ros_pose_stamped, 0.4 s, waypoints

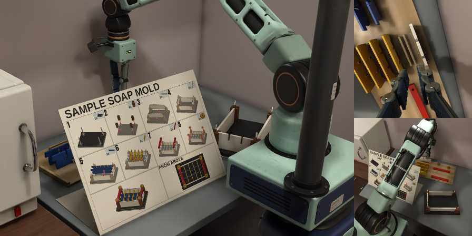R 668 -9 116, -1 0 -100, 100 -6 -1, 19. Base. Camera -543 996 796, 62 -65 -43, -71 -70 3
pose: {position: {x: 0.6677, y: -0.0094, z: 0.1164}, orientation: {x: -0.727, y: -0.686, z: 0.004, w: 0.005}}
gripper: {position: 0.0190}
base: {forward: 0.0000, left: 0.0000, turn_left: 0.000}

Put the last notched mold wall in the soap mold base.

pose: {position: {x: 0.6940, y: 0.0221, z: 0.0888}, orientation: {x: -0.685, y: -0.728, z: -0.001, w: 0.001}}
base: {forward: 0.0001, left: -0.0001, turn_left: 0.000}
